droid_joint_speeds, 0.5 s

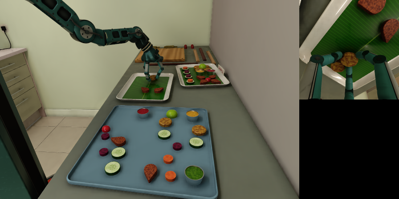R joints -20 34 52 -26 -54 -137, 601 144 35, 0 0 -100, -97 24 0, 41, tips 0 -29 152, 25 15 152, -24 14 152. Torso joints 746. Base. Camera 287 -838 427, 25 85 -46, 95 -32 -6

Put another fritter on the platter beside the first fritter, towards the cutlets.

[0.00, 0.02, -0.14, -0.04, 0.10, 0.07, 0.82, 0.000, -0.005, 0.002, 0.008, 0.004, 0.004, -0.010, 0.003, 0.004, 0.000, 0.000, 0.000, 0.000]
